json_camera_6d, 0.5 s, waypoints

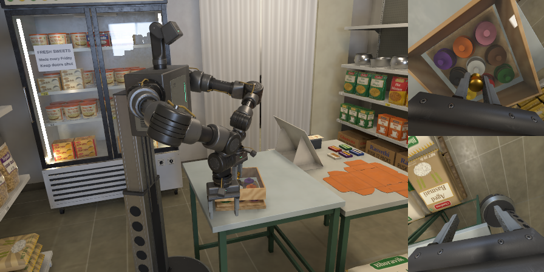R 72 279 1085, 5 95 32, -99 9 -10, 80. L 166 198 1494, 5 95 32, -68 26 -68, 28. Camera 786, -5 -95 -31
{"right": {"position": [0.072, 0.279, 1.085], "rotation": [0.127, 0.308, -0.943, -0.990, 0.091, -0.104], "gripper": 0.080}, "left": {"position": [0.166, 0.198, 1.494], "rotation": [0.728, 0.182, -0.660, -0.683, 0.262, -0.681], "gripper": 0.028}}

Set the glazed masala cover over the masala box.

{"right": {"position": [0.072, 0.279, 1.085], "rotation": [0.125, 0.308, -0.943, -0.991, 0.091, -0.102], "gripper": 0.080}, "left": {"position": [0.167, 0.225, 1.504], "rotation": [0.729, 0.181, -0.661, -0.683, 0.263, -0.681], "gripper": 0.000}}
